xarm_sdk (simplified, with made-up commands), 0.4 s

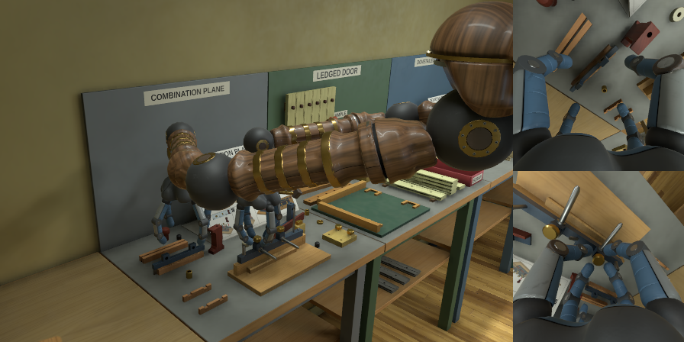R 692 194 107, 0 0 -100, 4 100 0, 37, tips 0 -28 178, 28 -1 179, 1 28 179, -28 1 179. L 834 354 114, 0 0 -100, 13 -99 0, 129, tips 0 75 179, 74 0 179, 0 -74 179, -74 0 179. Base. Camera -265 896 728, 76 -55 -33, -58 -81 1
right.set_servo_cartesian([691.6, 194.4, 107.3, -179.8, -0.2, 178.0])
right.set_gripper_position(159)
right.move_thumb(0.0, -28.5, 178.5)
right.move_index(27.7, -1.0, 178.7)
right.move_middle(1.1, 27.7, 178.8)
right.move_ring(-27.6, 1.1, 178.7)
left.set_servo_cartesian([833.8, 354.3, 114.2, 179.9, 0.1, 7.6])
left.set_gripper_position(560)
left.move_thumb(0.0, 74.6, 179.0)
left.move_index(74.3, 0.0, 178.7)
left.move_middle(0.1, -73.8, 178.6)
left.move_ring(-74.2, 0.0, 178.8)
base.move(0.0, 0.0, 0.0)

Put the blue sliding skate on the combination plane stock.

right.set_servo_cartesian([692.1, 194.4, 115.2, -179.8, -0.2, 178.0])
right.set_gripper_position(160)
right.move_thumb(0.0, -28.2, 178.5)
right.move_index(27.8, 0.1, 178.9)
right.move_middle(0.8, 27.4, 178.8)
right.move_ring(-27.7, 0.3, 178.7)
left.set_servo_cartesian([835.6, 356.7, 109.8, 180.3, 1.2, 7.6])
left.set_gripper_position(561)
left.move_thumb(0.0, 74.8, 179.0)
left.move_index(74.7, 0.0, 178.7)
left.move_middle(0.1, -74.0, 178.8)
left.move_ring(-73.9, 0.0, 178.9)
